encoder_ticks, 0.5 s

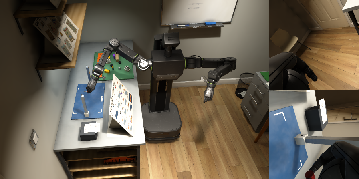R joints 49 132 -63 109 82 -35 -14, 284 -675 144, -6 -62 -78, 100 -1 -7, 4, tips 12 28 104, 13 51 106, 6 38 52, -9 35 47, -18 35 43. L joints 120 69 -101 121 91 -66 28, 470 222 160, 0 0 -100, -90 45 0, 14, tips 13 -21 105, 12 -58 105, 6 -36 62, -9 -34 56, -18 -33 50. Torso joints 580. Base. Camera 1587 -360 1386, -72 3 -69, 6 100 -2
2610,3552,1329,3293,2984,1648,1888,4,12,28,104,13,51,106,6,38,52,-9,35,47,-18,35,43,3413,2835,895,3428,3081,1302,2371,14,13,-21,105,12,-58,105,6,-36,62,-9,-34,56,-18,-33,50,580,0,0,2048

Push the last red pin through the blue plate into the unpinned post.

2595,3393,1286,3275,2722,1636,2118,0,14,39,101,15,40,102,6,37,53,-9,35,47,-18,34,43,3413,2835,895,3428,3080,1303,2371,14,13,-21,105,12,-58,105,6,-37,62,-9,-33,55,-17,-33,50,580,0,0,2048
